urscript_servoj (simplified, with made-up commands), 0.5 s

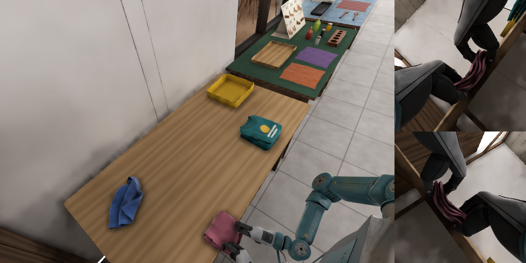R joints 38 23 -95 108 -62 -80 85, 431 -3 813, 79 5 -61, 57 29 77, 13, tips 16 33 123, 21 61 125, 4 62 125. L joints 37 39 -94 116 -66 -75 91, 429 88 812, 79 -5 -61, -57 29 -77, 11, tips 16 -35 123, 21 -61 125, 4 -62 125. Torso joints 268. Base. Camera 367 262 1719, 45 -49 -75, -78 -62 -7
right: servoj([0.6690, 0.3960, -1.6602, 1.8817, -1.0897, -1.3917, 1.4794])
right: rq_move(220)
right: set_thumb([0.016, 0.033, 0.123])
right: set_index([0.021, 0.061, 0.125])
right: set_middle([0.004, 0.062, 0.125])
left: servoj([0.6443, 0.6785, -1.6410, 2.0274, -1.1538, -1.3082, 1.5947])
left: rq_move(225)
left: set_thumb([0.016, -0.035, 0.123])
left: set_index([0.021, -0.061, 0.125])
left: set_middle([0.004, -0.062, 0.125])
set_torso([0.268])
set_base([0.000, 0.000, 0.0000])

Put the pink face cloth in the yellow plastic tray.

right: servoj([0.6823, 0.4103, -1.6061, 1.9700, -0.9220, -1.3786, 1.3903])
right: rq_move(255)
right: set_thumb([0.016, 0.040, 0.122])
right: set_index([0.021, 0.055, 0.123])
right: set_middle([0.004, 0.059, 0.124])
left: servoj([0.6937, 0.7012, -1.6260, 2.1157, -0.9609, -1.2958, 1.5202])
left: rq_move(255)
left: set_thumb([0.016, -0.042, 0.121])
left: set_index([0.021, -0.055, 0.123])
left: set_middle([0.005, -0.058, 0.124])
